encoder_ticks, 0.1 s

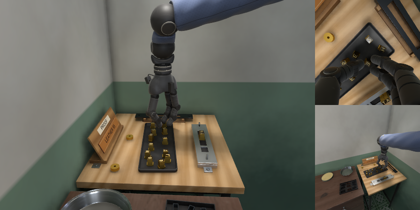R joints 115 23 -132 72 -67 31 -121, 956 -260 56, 0 0 -100, -21 -98 0, 14, tips 0 -19 177, 15 17 178, -15 17 178. Torso joints 568. Base. Camera 530 341 406, 56 -75 -36, -80 -59 -1
3360,2309,551,2864,1284,2402,670,14,0,-19,177,15,17,178,-15,17,178,568,0,0,2048

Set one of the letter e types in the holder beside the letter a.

3354,2310,552,2862,1286,2400,676,13,0,-19,177,15,17,178,-15,17,179,568,0,0,2048
